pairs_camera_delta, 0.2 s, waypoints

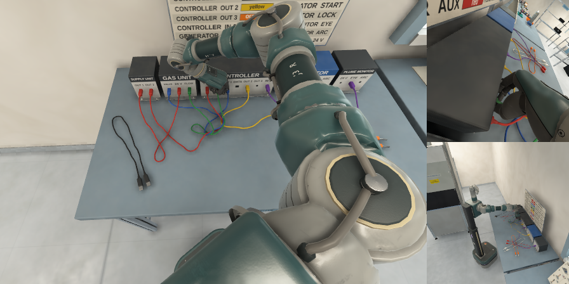R 16 -206 788, 6 39 92, 100 0 -6, 7, tips 14 36 124, 24 59 126, 5 57 125, -10 42 56, -22 42 51. Base. Head -37 60. Camera 1440, 0 -50 -87

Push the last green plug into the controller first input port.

position x=-1 y=+2 z=+1 rotation rx=+0.6 ry=-0.2 rz=-0.1 grip=-7 thumb thumb_x=+4 thumb_y=+18 thumb_z=-7 index index_x=-2 index_y=-10 index_z=-3 middle middle_x=+0 middle_y=-10 middle_z=-4 ring ring_x=+0 ring_y=+0 ring_z=+0 little little_x=+1 little_y=+0 little_z=+0 | base forward=+1 left=+0 turn_left=+0.0 | head pan=+0.1 tilt=+0.0
